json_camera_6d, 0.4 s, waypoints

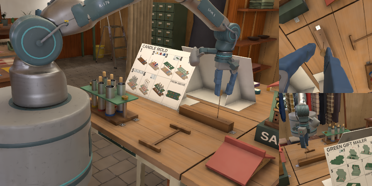R 332 -2 1132, -3 94 33, -100 -1 -7, 30. Base. Camera 522, 3 -94 -33
{"arm": {"position": [0.332, -0.002, 1.132], "rotation": [0.059, 0.329, -0.942, -0.998, -0.010, -0.066], "gripper": 0.030}, "base": [0.000, 0.000, 0.000]}

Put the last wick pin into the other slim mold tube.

{"arm": {"position": [0.332, -0.002, 1.132], "rotation": [0.059, 0.329, -0.943, -0.998, -0.011, -0.067], "gripper": 0.012}, "base": [0.000, 0.000, 0.000]}
